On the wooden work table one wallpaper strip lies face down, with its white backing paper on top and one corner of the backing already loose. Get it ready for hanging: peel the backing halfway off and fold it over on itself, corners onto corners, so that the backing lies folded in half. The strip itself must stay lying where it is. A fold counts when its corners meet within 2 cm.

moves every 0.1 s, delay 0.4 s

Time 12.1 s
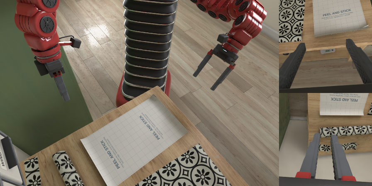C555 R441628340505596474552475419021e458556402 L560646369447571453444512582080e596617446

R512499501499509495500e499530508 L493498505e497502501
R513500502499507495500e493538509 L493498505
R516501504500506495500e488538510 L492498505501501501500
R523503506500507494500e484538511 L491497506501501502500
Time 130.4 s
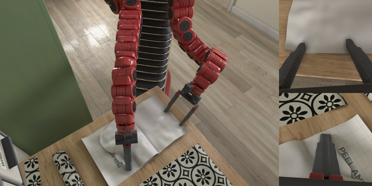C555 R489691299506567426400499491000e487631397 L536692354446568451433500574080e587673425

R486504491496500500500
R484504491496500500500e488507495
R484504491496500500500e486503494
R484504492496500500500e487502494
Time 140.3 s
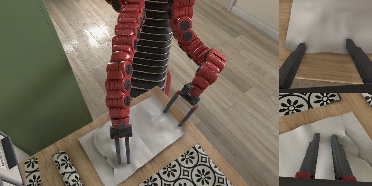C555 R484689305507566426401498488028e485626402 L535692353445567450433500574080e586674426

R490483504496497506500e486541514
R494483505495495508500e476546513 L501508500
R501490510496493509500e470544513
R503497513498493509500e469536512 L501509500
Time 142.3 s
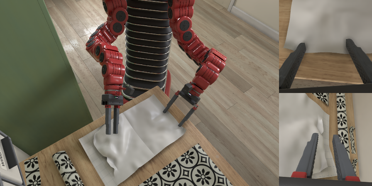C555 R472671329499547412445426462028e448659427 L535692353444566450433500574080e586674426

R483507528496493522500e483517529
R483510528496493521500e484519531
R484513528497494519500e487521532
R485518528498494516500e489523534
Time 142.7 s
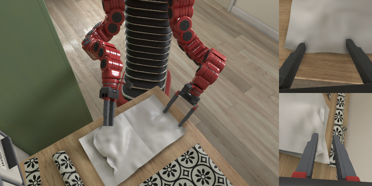C555 R467673338496542409468414461028e442664436 L535692353444566450433500574080e586675426

R487520525498495513500e492524533
R489515517
R494509509
hold
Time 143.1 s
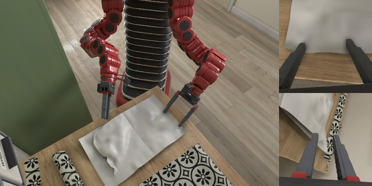C555 R463677347494538408489408463028e438669443 L535692353444566450433500574080e586675426

hold
hold
hold
hold
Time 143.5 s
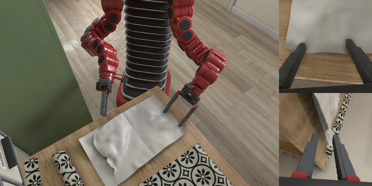C555 R460682352494536407498407464028e436675452 L535692353444566450433500574080e586674426

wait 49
R499497498502503495496
R498495496503506489500
R497493494505509483500
R496493493506510480500
R497493492506511479500
R497493493506511478500
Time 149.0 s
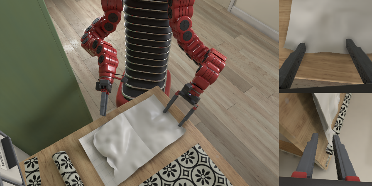C555 R460682352493537407495407463025e436675452 L535692353444566449433500574080e586674426

R498491492506512478500e513494477
R497491493506512478500
R497492493507512478500
R497492493507512478500
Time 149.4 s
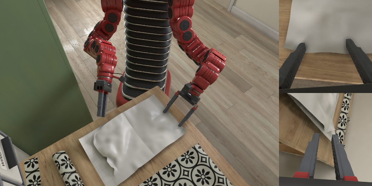C555 R459680350492544411471413460024e440676446 L535692353444566450433500574080e586674426

R498494492506512478500
R497498492507514479500
R497499491506515480500
R496501491507516481500
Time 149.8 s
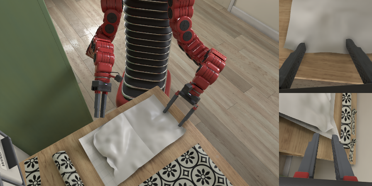C555 R458677347493552415445427460024e444674439 L535692353444566449433500574080e586675426

R497502491506516482500
R497501491506517482500
R498502491506517482500
R497503491507517482500e523489479
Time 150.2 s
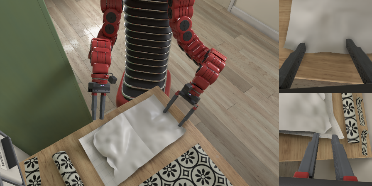C555 R456676344494561421422448466024e450671430 L535692353444566449433500574080e586675426

R498502491507517481500e528488479
R498501491506516481500e529486479
R498502492506516482500e525485482
R498503493506515484500e520485485
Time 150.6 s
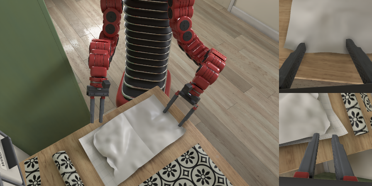C555 R455677341493567426408467479024e455667424 L535692353444566449433500574080e586675426

R499500493505513486500e515484486
R499500494504511488500e512485489
R500501496503507492500
hold
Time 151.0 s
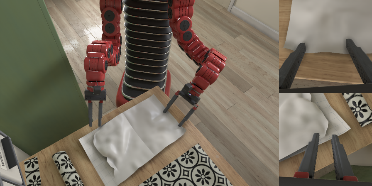C555 R455678338495573432401486493024e462664419 L535692353444566449433500574080e586675426

hold
hold
R500499500
hold
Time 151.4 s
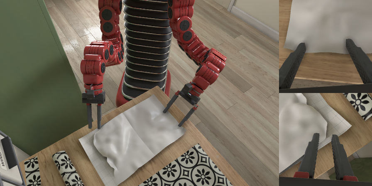C555 R454678336497577436400499504024e467659415 L535692353444566449433500574080e586674426

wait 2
R500504496
R499509492
R499513488e504502497
R499516486e506501496
R499517484500499500500e504500496
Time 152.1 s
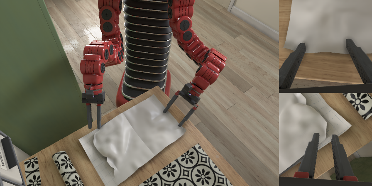C555 R454678336496577436400499505024e467659415 L535692353444566449433500574080e586674426

R499515484e501500498
R499514487e499500498
R499510489499499500500e499500499 Le499500500
Re500499500
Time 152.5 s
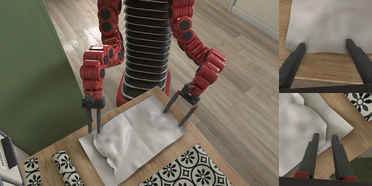C555 R454683332497577437400499505024e467659413 L535692353444566449433500574080e586675426

hold
hold
hold
R500500500
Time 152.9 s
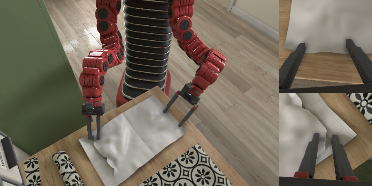C555 R454687328497577437400499504024e467659413 L535692353444566449433500574080e586674426

hold
hold
hold
hold
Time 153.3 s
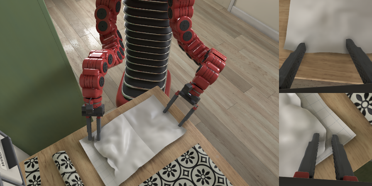C555 R454687328497577436400499503024e468659413 L535692353444566449433500574080e586674426

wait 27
R500500500500500500490
R500501500500500500490
R500502500500500500490
R500503500500500500493
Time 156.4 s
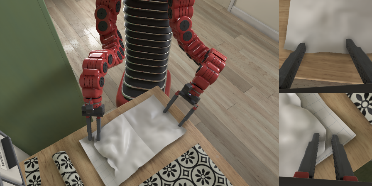C555 R453688328497577436400499503024e468659413 L535692353444566449433500574080e586674426

R500502500500500500493
hold
R499500501500499501495
R497501502500498501500
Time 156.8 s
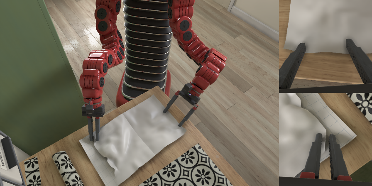C555 R453688328497577436400499503004e468659413 L535692353444566449433500574080e586674426

R494502503500498502500
R491502504500498502500
R488503504
R486503504500500502500
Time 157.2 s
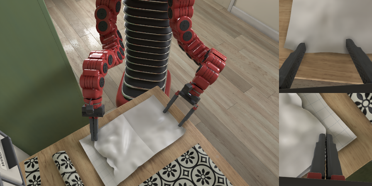C555 R453689328497577436400499503001e468659413 L535692353444566449433500574080e586674426

R484503503
R483503502
hold
hold
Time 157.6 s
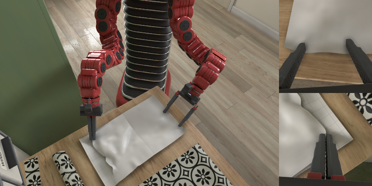C555 R451689329498577436400498500001e466661414 L535692353444566450433500574080e586674426

hold
R492500499
hold
hold
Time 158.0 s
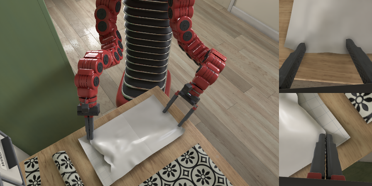C555 R448690330498577436400498500001e464661414 L534692353444566450434500575080e586675426

hold
hold
hold
hold
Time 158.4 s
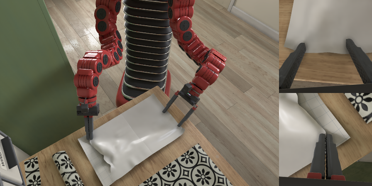C555 R448690330498577436400498500001e464661414 L534692353443565450434500575080e586675426

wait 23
R500498502500500502500
R507494504
R513486505500498503500
R518478506500497503500
R520471506500495502500e518480498
R519468506500495502500e519476498 L503509500
